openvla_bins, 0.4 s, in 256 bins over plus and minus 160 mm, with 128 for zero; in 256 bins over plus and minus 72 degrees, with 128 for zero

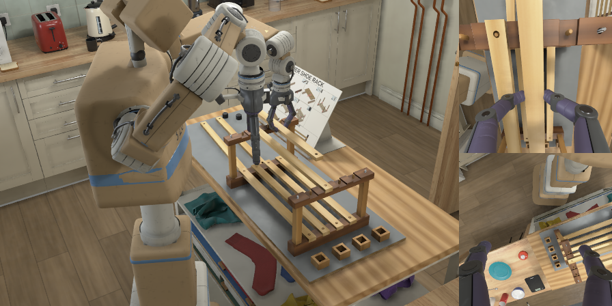R 56 -26 1237, 5 85 53, -6 -53 85, 126, tips 0 -74 146, 0 74 147. L 182 -92 1835, 4 85 53, 88 -28 38, 21, tips 0 17 145, 0 -20 146. Base. Camera 1161, -5 -85 -53

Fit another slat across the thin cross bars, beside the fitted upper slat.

128 128 127 128 128 128 255 128 128 128 128 128 128 161 161 74 128 129 128 13 128 128 128 128 128 128 128 128 128
